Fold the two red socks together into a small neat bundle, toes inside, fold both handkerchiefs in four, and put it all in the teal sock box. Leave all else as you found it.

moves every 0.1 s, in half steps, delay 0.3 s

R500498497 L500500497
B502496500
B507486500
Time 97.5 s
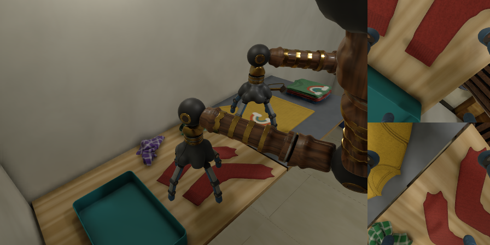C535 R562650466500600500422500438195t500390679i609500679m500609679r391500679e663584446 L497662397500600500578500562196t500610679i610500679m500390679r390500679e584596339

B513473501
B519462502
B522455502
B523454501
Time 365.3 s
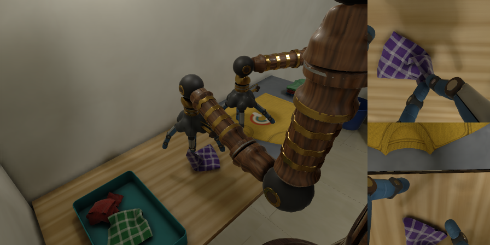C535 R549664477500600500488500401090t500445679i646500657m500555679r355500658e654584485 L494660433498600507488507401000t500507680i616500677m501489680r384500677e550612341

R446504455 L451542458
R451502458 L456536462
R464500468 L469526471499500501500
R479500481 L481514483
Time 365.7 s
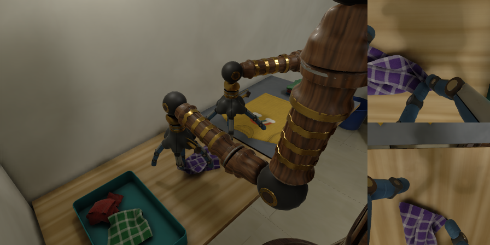C535 R537665467500600500488500401090t500445679i646500657m500555679r355500658e641586483 L482672424500600501488501401000t500507680i616500677m501489680r384500677e547612343

R492500491 L493504493
hold
hold
hold
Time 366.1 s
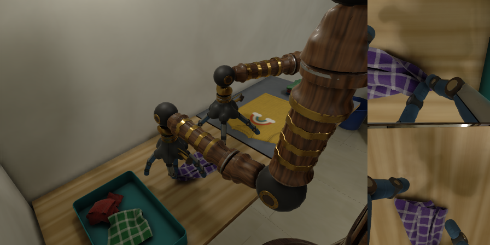C535 R530665461500600500488500401090t500445679i646500657m500555679r355500658e632587480 L476677419500600500488500401000t500507680i616500677m501489680r384500677e547612342

hold
hold
L500500500
R503498500 L501498501
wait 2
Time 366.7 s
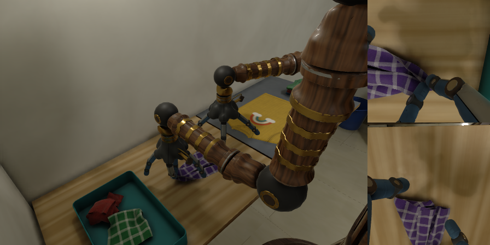C535 R530666461500600500488500401090t500445679i646500657m500555679r355500658e632587480 L476677419500600500488500401000t500507680i616500677m501489680r384500677e547612342

hold
R496502496500506500500t500505500m500494500
R490504493500512500500t500510500m500489500
R482506487500522500500t500511500m500488500
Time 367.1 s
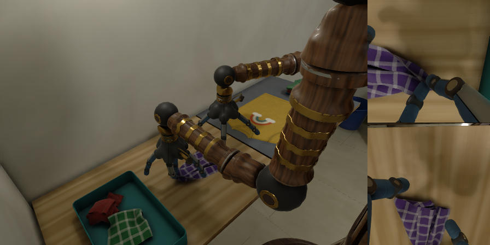C535 R530665461500600500488500401090t500445679i646500657m500555679r355500658e632587480 L476677419500600500488500401000t500507680i616500677m501489680r384500677e547612342

R474506481500532500500t500511500m500488500
R468508478500536500500t500511500m500489500
R466510479500538500500t500507498i498500502m500489496r501500500
R466512479501538501500t500501500i500500501m500498500r499500499
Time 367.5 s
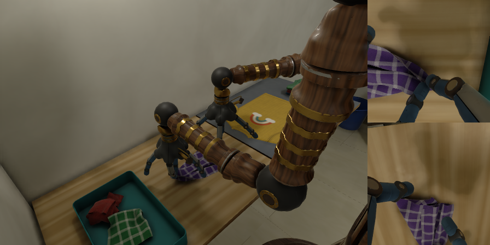C535 R527667460500600500476500403069t500456679i646500657m500544679r355500658e630588478 L476677419500600500488500401000t500507680i616500677m501489680r384500677e547612342

R466510479501540501500t500501500m500498500
R467510477501540501500t500512496i496500504m500484494r499500499
R466510479501538501500t500500501i500500499m500500501r497500497
R468510478501536501500t500503499i500500499m500495498r498500498
